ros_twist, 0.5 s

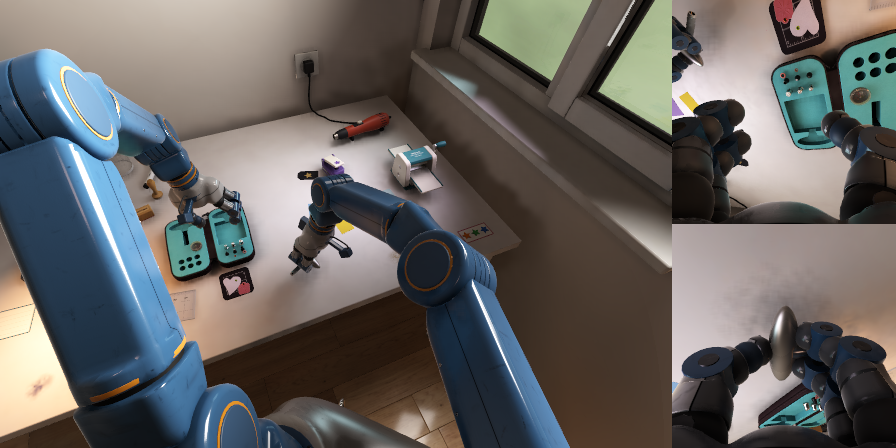R 465 276 53, -14 24 -96, -96 21 20, 15, tips 0 -20 115, 16 18 117, -15 17 117. L 411 472 169, 13 -19 -97, -47 85 -23, 59, tips 0 42 116, 15 -40 117, -15 -40 117. Camera 51 30 753, 59 25 -77, 39 -92 0

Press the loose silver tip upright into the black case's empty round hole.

right_twist: {linear: {x: -0.002, y: 0.004, z: -0.013}, angular: {x: -0.23, y: -0.29, z: 0.62}}
right_gripper: {position: 0.001}
right_thumb: {thumb_x: 0.000, thumb_y: 0.000, thumb_z: 0.000}
right_index: {index_x: 0.000, index_y: 0.000, index_z: 0.000}
right_middle: {middle_x: 0.000, middle_y: 0.000, middle_z: 0.000}
left_twist: {linear: {x: 0.000, y: 0.000, z: 0.000}, angular: {x: 0.00, y: 0.00, z: 0.00}}
left_gripper: {position: 0.060}
left_thumb: {thumb_x: 0.000, thumb_y: 0.000, thumb_z: 0.000}
left_index: {index_x: 0.000, index_y: 0.000, index_z: 0.000}
left_middle: {middle_x: 0.000, middle_y: 0.000, middle_z: 0.000}
